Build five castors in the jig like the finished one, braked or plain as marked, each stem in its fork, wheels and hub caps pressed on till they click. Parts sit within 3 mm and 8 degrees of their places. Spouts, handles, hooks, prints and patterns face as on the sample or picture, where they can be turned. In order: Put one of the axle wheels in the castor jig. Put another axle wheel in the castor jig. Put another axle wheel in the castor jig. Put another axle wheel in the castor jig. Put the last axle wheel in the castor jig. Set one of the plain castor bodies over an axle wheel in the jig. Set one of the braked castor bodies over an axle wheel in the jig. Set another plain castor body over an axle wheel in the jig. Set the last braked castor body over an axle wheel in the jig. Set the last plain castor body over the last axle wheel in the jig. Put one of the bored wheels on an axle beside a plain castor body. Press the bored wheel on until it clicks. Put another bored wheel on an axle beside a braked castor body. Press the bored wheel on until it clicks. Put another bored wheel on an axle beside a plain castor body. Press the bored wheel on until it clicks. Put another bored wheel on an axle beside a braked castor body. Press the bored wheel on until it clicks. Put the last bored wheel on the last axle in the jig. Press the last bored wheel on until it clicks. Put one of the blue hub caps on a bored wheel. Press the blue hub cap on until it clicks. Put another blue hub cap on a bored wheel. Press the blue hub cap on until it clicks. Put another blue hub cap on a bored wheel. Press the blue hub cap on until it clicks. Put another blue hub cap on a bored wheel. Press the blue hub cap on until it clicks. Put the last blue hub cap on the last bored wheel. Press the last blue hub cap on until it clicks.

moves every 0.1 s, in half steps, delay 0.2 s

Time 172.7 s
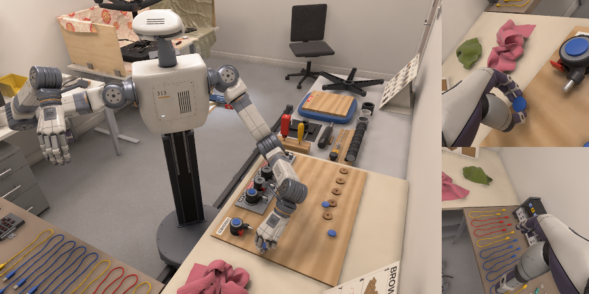C535 R371634447500600500525500403096t515488623i521606624m504606625r487607622l472604602e304632503 L523726423500600499576501565023t516472624i524433625m506435625r490460560l479461554e538690517

L503472593500506500500i499504499
L505488607500506500500t500490498m500505498
L506498616502508499500t500489497i499505499m500506498r499499499l500499499
L504500616503508501500e525516600
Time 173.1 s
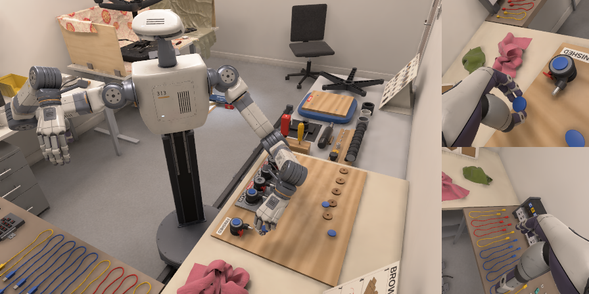C535 R370634447500600500525500403096t515488623i521606624m504606625r487607622l472604602e305632503 L524714433500600499578501562023t516472624i524433625m506435625r490459557l479460552e544690524

L503502614503508501500r500498499e520512602
L503502614501506502500
L505502614500506500500
L504502616503508501500
